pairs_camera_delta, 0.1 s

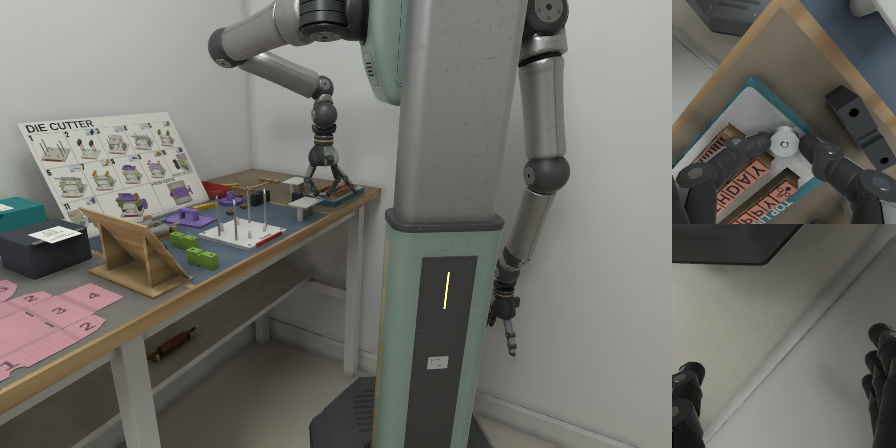R 514 356 1326, 3 94 35, -22 -33 92, 126, tips 0 -75 145, 23 74 147, 0 74 147, -23 74 147. L -41 -101 1306, -3 94 33, -98 3 -18, 21, tips 0 21 144, 23 -100 132, 0 -18 146, -23 -99 132. Base. Camera 1207, 2 -94 -34

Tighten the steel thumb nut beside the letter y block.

R: position x=+0 y=+0 z=+0 thumb thumb_x=+0 thumb_y=+0 thumb_z=+0 index index_x=+0 index_y=+0 index_z=+0 middle middle_x=+0 middle_y=+0 middle_z=+0 ring ring_x=+0 ring_y=+0 ring_z=+0 | L: position x=+0 y=+1 z=+0 rotation rx=-0.6 ry=+24.5 rz=+8.8 grip=-18 thumb thumb_x=+0 thumb_y=-12 thumb_z=-3 index index_x=+0 index_y=+6 index_z=+5 middle middle_x=+0 middle_y=+20 middle_z=-8 ring ring_x=+0 ring_y=+6 ring_z=+5 | base forward=+0 left=+0 turn_left=+0.0
